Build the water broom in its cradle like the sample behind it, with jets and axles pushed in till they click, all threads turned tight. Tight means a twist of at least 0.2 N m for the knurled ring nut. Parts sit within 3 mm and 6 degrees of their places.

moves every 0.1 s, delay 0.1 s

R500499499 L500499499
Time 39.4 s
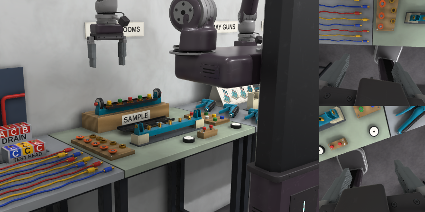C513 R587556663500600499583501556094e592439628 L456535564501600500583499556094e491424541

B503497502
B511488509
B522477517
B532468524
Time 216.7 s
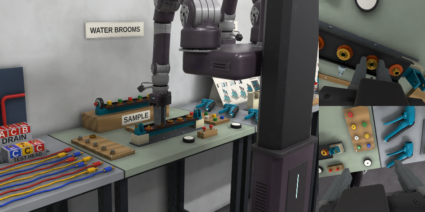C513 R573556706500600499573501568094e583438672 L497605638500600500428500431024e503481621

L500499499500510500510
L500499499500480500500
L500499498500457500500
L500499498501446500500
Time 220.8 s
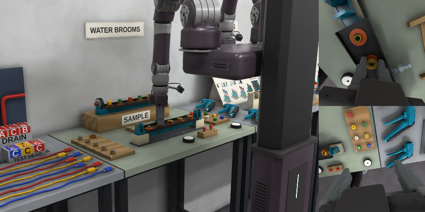C513 R573556706500600499573501568094e583438672 L497605638500600500504500600024e504481621

Re500501502 L500499499500551501500e501502497
L500499499500551500500
L500499499499551500500
L500499499499551501500
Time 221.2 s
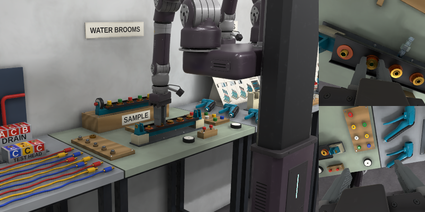C513 R573556706500600499573501568094e582438673 L497605638500600500571500571024e504481620

L500499499500551501500
L500499499500551501500
L500499499500551501500
L500499499500549501500
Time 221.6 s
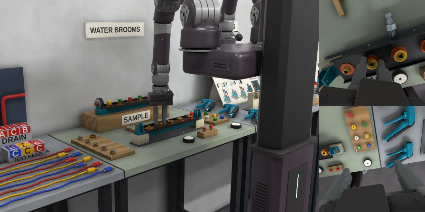C513 R573556706500600499573501568094e582438673 L497605638500600500600500505024e504481620

L500499499500537501500
L500499499500522500500
L500499499500515500500
L500499499500514501500
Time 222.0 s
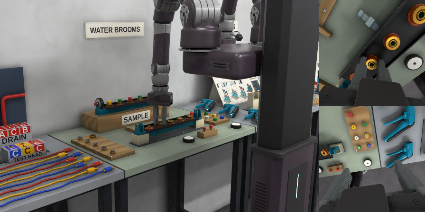C513 R573556706500600499573501568094e582438673 L497605638500600500594500466024e503481621

L500499499500514501500
L500499499500514500500
L500499499500515500500
L500499499500499500500
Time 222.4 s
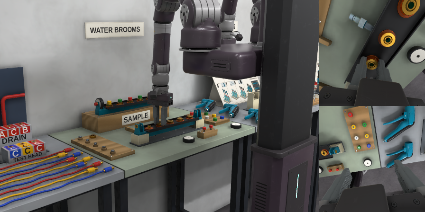C513 R573556706500600499573501568094e582438673 L497605638500600500586500448024e503481621

hold
hold
hold
hold
L500499498500506500500
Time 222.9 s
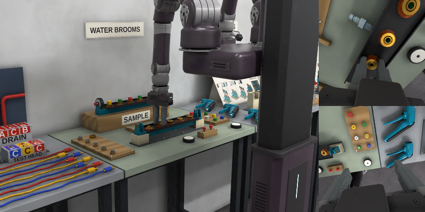C513 R573556706500600499573501568094e582438673 L497605638500600500588500452024e504481621

L500499498500511500500
L500499498500510500500
hold
hold
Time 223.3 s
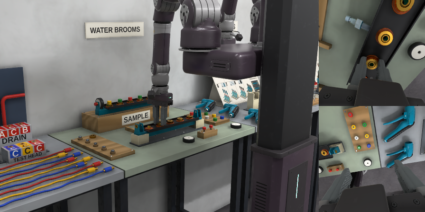C513 R573556706500600499573501568094e582438673 L497605638500600500583500444024e503481621

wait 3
L501499498
hold
hold
L501499498500502500510
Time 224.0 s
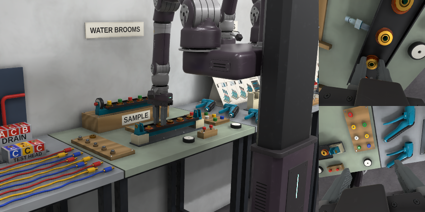C513 R573556706500600499573501568094e582438673 L497605638500600500583500444024e503481621

L501499498500502500509
hold
hold
L500494499
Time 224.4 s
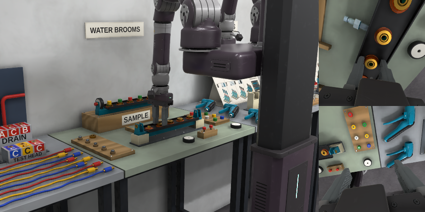C513 R573556706500600499573501568094e582438673 L497605637500600500582500443033e504481621

L499486499
L489482497501494500504
L473485494500484500500
L458492492500475500500
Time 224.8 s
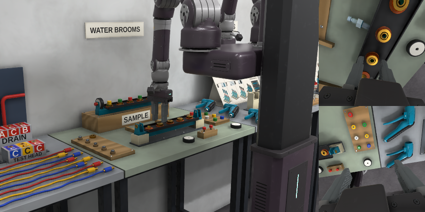C513 R573556706500600499573501568094e582438673 L494600637500600500585500448037e500476619

L448499491500470500500
L444503490500468500500
L444504490500468500500
L444504490500467501500
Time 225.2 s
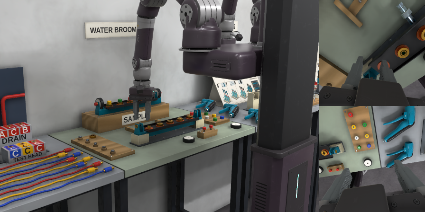C513 R573556706500600499573501568094e582438673 L473600634501600500599499488037e485478612

L444505490500467501500
L443505490500467501500
L443504490500467501500
L446505490500468501500
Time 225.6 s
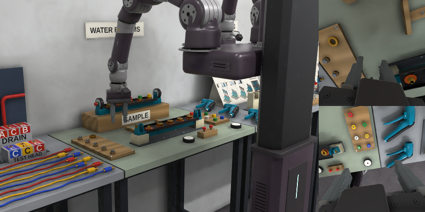C513 R573555706500600499573501568094e583438672 L450602630501600500594499535037e473485605

L449506490500470501500
L460508492500476501500
L476512495501486501500
L490512498501494501500
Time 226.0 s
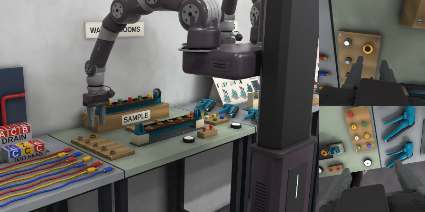C513 R573555706500600499573501568094e583438672 L431605627501600500574500567037e466495600

L497507499
hold
hold
hold
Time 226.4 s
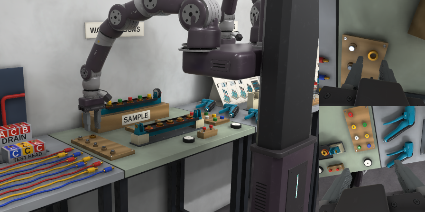C513 R573555706500600499573501568094e583438672 L429607627500600501572500569037e466497600

hold
hold
L501499500
hold
L501499500
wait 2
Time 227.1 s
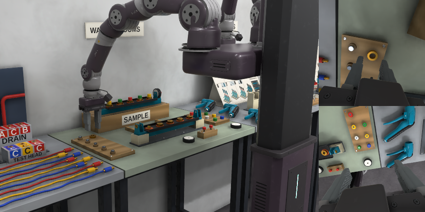C513 R573555706500600499573501568094e583438672 L429607627500600501572500569037e466497600

L500504500
L499510501
L499514502
L499514501500500500500
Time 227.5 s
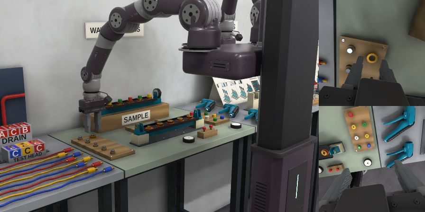C513 R573555706500600499573501568094e583438672 L429611628500600500572500569037e466502601

L500512500
L501510499
L501505499
hold
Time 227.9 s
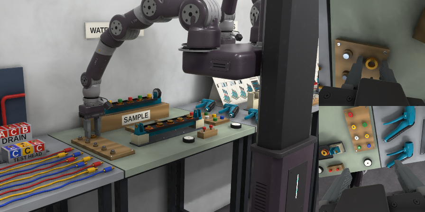C513 R573555706500600499573501568094e583438672 L429616628500600500572500569037e466507601

hold
L500499500500500500462
hold
hold
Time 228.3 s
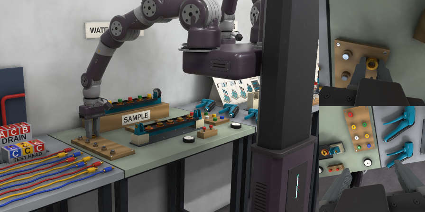C513 R573555706500600499573501568094e583438672 L429616628500600500572500569025e466507601

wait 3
L501490499
L503481499500498500500
L512472499500490500500
L526470499500481500500
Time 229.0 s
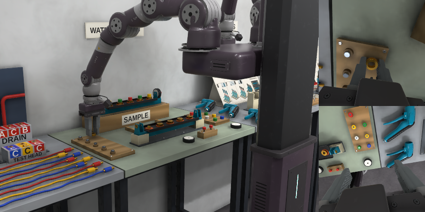C513 R573555706500600499573501568094e583438672 L429611628500600501570500571025e467499601

L540473499500470499500
L550480499500462499500
L554483499500458499500
L555484499501457499500
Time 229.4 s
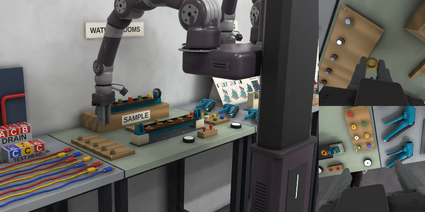C513 R573555706500600499573501568094e583438672 L446601628499600500532500595025e474483605

L555484499501457498500
L555485498501457498500
L555485499501457499500
L553488499500458499500
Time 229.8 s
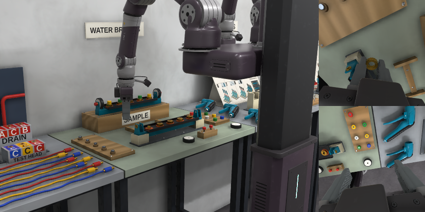C513 R573556706500600499573501568094e582438673 L469595628499600501471499596025e486472609

L544500499500464498500
L533513499500474498500
L519519498500486499500
L507518499
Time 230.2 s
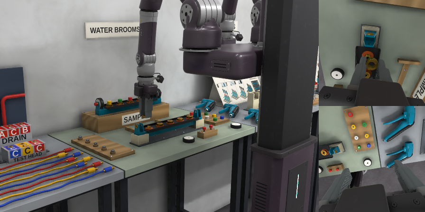C513 R573556706500600499573501568094e582438673 L485597628500600500432500573025e494473613

L502511499
hold
hold
hold
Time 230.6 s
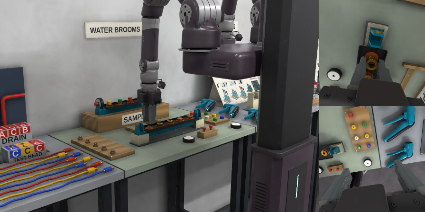C513 R573556706500600499573501568094e582438673 L486601628500600500431500572025e494476614

hold
L499501499
L499503499
L500504499
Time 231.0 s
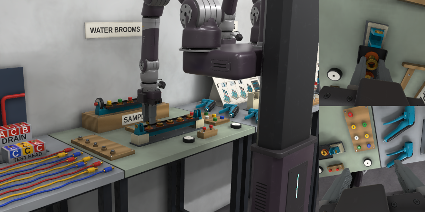C513 R573556706500600499573501568094e582438673 L486601628500600500431500572025e494477614

L500504499
L501504499
L500504499
L500504499
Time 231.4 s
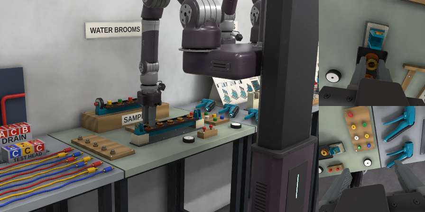C513 R573556706500600499573501568094e582438673 L486603628500600500431500572025e493479615

L500504498
hold
L500499499
hold
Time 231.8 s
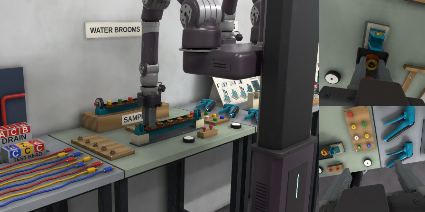C513 R573556706500600499573501568094e582438673 L486604628500600500431500572025e493479615

hold
hold
hold
hold
L500499499501521501500
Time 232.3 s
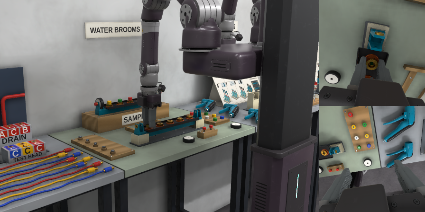C513 R573556706500600499573501568094e582438673 L486604628500600500431500572025e493479615

L500499499501543501500
Re500499500 L500499499500553501500e500501499
L500499499500553500500e501501497
L500499499500553500500
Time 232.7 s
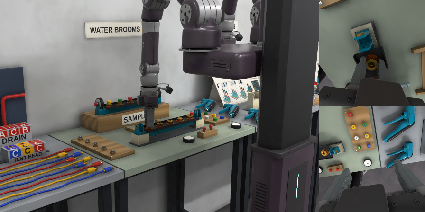C513 R573556706500600499573501568094e582438673 L486604628500600500492500600025e494479615

Re500501501 L500499499500553500500e500501499
L500499499500553501500
L500499499500554501500e500501500
L500499499500554500500e499501500
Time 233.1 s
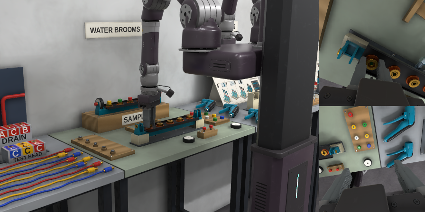C513 R573556706500600499573501568094e582438673 L486604628499600501564500577025e494479615

L500499499499553500500
Re500501501 L500499499499554501500e501501498
L500499499500554501500e501501498
L500499499500554501500
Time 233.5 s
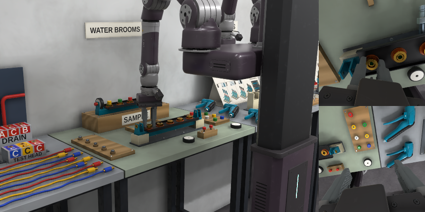C513 R573555706500600499573501568094e582438673 L486604628500600500599500510025e494479614

L500499499500554501500e499501500
L500499499500553501500e500501499
L500499499500553500500e501501498
L500499499500554500500
